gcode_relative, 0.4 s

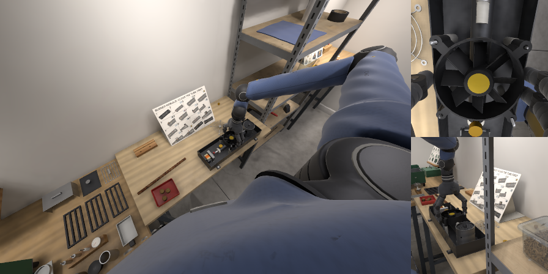R 546 -425 936, 1 0 -100, -97 -23 -1, 120, tips 0 -75 176, 15 68 178, -15 68 178. Base. Head -24 55. Camera 122 -39 1725, 52 -23 -82, -41 -91 0

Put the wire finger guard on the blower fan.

G91 G1 X0.0 Y0.0 Z0.0 A0.0 B0.0 C0.0 S128.5
M100 (thumb) 0.0 1.0 0.0
M100 (index) 0.0 2.8 0.0
M100 (middle) 0.0 2.3 0.0
